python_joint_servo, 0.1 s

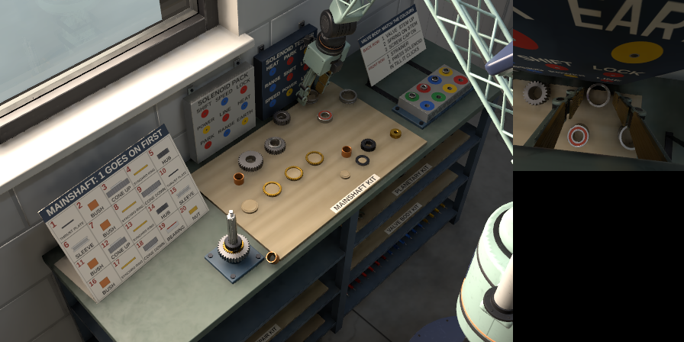R joints 11 53 98 12 14 -23, 915 -157 43, 26 0 -97, 0 -100 0, 76. Torso joints 153. Camera -238 1136 1531, 50 -45 -74, -68 -73 -2
arm.servo_j([0.196, 0.921, 1.714, 0.217, 0.253, -0.395])
arm.gripper.move(0.076)
torso.move(0.153)

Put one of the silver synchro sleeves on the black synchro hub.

arm.servo_j([0.196, 0.924, 1.715, 0.221, 0.248, -0.399])
